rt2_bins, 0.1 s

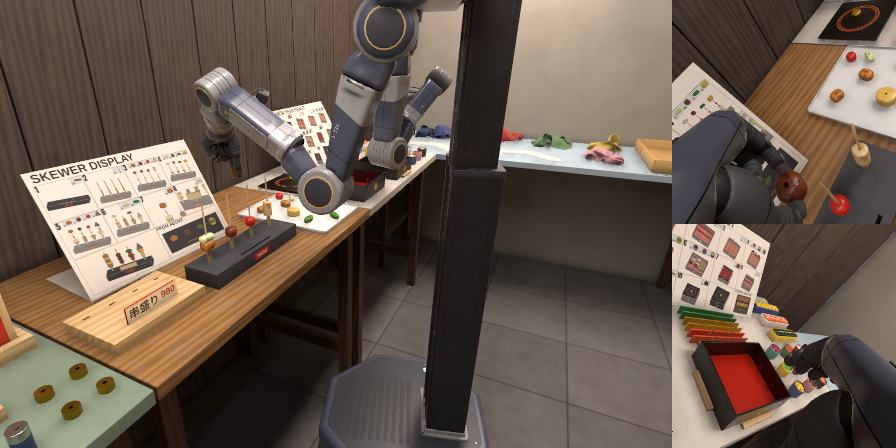R 41 -560 253, 15 -31 -94, 40 -85 34, 96, tips 15 -12 123, 21 106 124, 4 106 125, -13 107 122, -28 104 102. L 453 32 227, -14 -11 -98, -61 79 0, 13, tips 15 -26 124, 15 -64 125, 7 -45 63, -10 -42 56, -22 -42 51. Base. Camera 40 967 497, 16 -91 -39, -99 -17 -1

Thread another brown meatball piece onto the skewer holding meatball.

0 128 128 128 128 128 128 0 128 128 128 128 128 128 128 128 128 128 128 128 128 128 128 133 142 127 127 128 133 255 128 128 128 128 128 128 128 128 128 128 128 128 128 128 128 128 128 128
